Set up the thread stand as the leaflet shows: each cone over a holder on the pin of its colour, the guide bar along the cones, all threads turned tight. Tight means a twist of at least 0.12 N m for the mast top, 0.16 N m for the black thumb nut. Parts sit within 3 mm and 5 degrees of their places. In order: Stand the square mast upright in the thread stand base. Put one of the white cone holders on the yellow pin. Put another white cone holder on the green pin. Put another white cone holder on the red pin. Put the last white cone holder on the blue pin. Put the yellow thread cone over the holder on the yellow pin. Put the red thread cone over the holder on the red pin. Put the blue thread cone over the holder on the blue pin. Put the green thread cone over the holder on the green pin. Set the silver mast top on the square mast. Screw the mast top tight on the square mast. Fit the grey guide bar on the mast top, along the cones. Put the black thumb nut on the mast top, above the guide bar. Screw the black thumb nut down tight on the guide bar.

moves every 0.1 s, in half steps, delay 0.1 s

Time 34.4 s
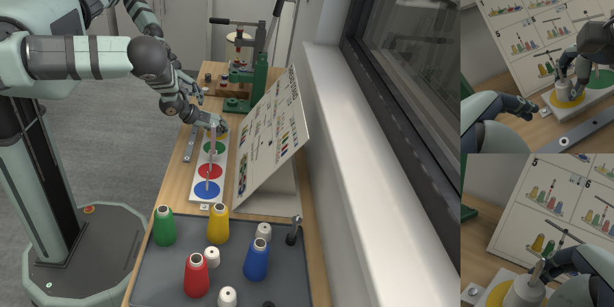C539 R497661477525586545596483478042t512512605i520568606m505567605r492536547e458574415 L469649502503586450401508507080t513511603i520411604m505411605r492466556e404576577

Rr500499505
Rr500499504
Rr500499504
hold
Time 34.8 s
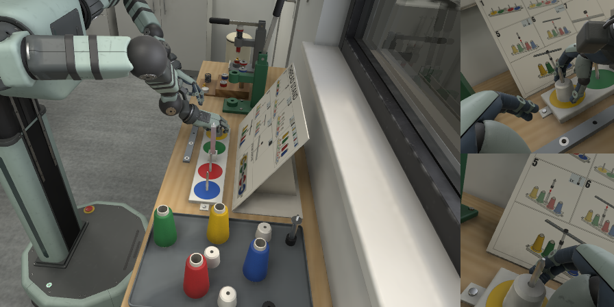C539 R497661477525586545596483478049t512508605i520571605m505570605r492534553e458574415 L469649502503586450401508507080t513511603i520411604m505411605r492466556e404576577

hold
R494486492r500500501
R488472484
R481450472
R475430461
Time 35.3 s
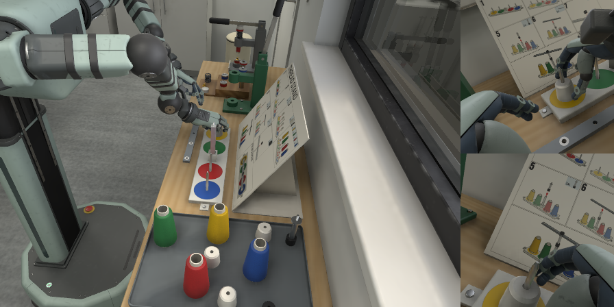C539 R496658476525586545596483478050t512508604i520571605m505570605r492534555e458572413 L469649502503586450401508507080t513511603i520411604m505411605r492466556e404576577

R469412451
R467404443
R476404429500502502500
R490414416500506506500
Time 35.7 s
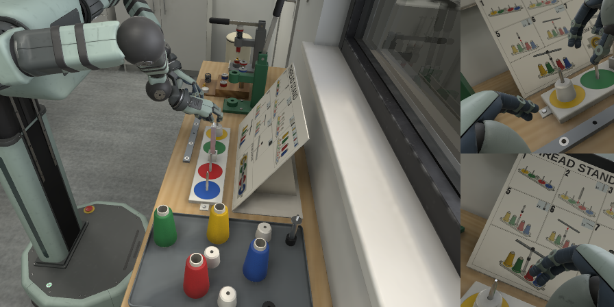C539 R491641466526586545596483478050t512508604i520571605m505570605r492534555e458559402 L469649502503586450401508507080t513511603i520411604m505411605r492466556e404576577

R508428402500508508500
R522444392500508508500e465462373
R532460387502508508500
R541472385502510508500
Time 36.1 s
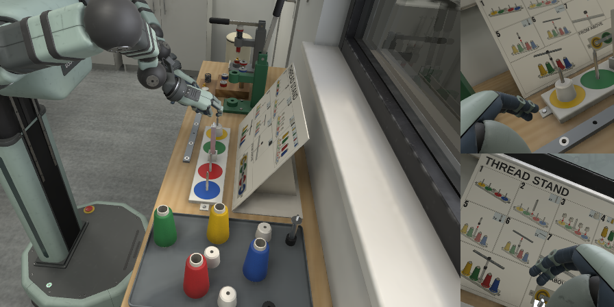C539 R492625446524587543596488473050t512508604i520571605m505570605r492534555e453546380 L469649502503586450401508507080t513511603i520411604m505411605r492466556e404576577

R545484385502512510500
R550494387500514512500
R552506389500516514500
R554516391502516514500e471528447
